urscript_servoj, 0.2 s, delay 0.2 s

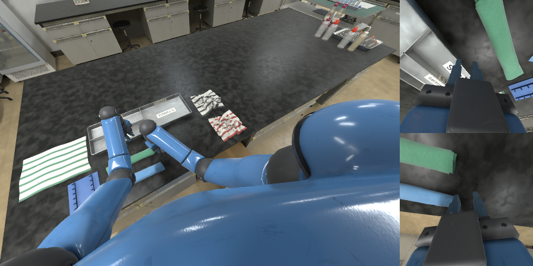R joints -36 24 85 0 -109 5, 481 73 870, 0 0 -100, 51 -86 0, 32. L joints 1 31 74 0 -104 -128, 621 228 877, 2 1 -100, -81 59 -1, 25. Torso joints 680. Base. Head -21 59. Camera 94 -25 1590, 48 -19 -86, -36 -93 0
servoj([-0.6223, 0.4160, 1.4800, 0.0043, -1.8946, 0.0861]) # right
rq_move(169) # right
servoj([0.0204, 0.5473, 1.2877, -0.0076, -1.8129, -2.2254]) # left
rq_move(187) # left
set_torso([0.680])
set_base([0.000, 0.000, 0.0000])
set_head([-0.3718, 1.0297])

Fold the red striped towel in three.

servoj([-0.5701, 0.4330, 1.4629, 0.0057, -1.8953, -0.0633]) # right
rq_move(177) # right
servoj([-0.0697, 0.6225, 1.1579, -0.0029, -1.7750, -2.3569]) # left
set_base([0.000, 0.000, -0.0005])
